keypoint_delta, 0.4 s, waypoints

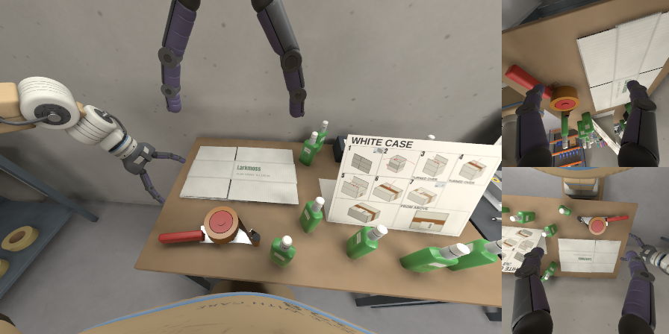R -20 97 187, 0 100 0, -100 0 7, 126, tips 0 -74 146, 0 74 147. L -256 431 333, 42 91 7, 24 -18 95, 126, tips 0 75 146, 0 -74 147. Base. Head 4 48. Camera 564, 0 75 67, 100 0 0

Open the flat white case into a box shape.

R522518522446504440510492518t500514500i500485500 L497504506496502480507495522t500486500i500516500 B500501500
